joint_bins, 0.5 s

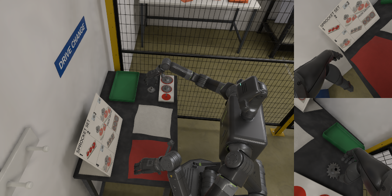R joints 49 45 -20 73 54 -74 -9, 595 -426 922, 0 0 -100, 98 17 0, 48, tips 15 15 124, 21 78 126, 4 78 125, -12 79 122, -28 81 109. L joints 42 54 -14 126 55 -102 38, 429 301 1029, 0 0 -100, -100 0 0, 96, tips 15 12 123, 21 -106 124, 4 -106 125, -13 -107 122, -28 -104 102. Torso joints 294. Base. Camera 335 728 2073, 16 -65 -75, -97 -26 1

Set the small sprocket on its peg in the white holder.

112 123 129 122 125 148 125 127 128 128 128 128 128 128 128 128 128 128 128 128 128 128 128 128 128 128 128 128 128 128 255 128 128 128 128 128 128 128 128 128 128 128 128 128 128 128 128 128 128 128
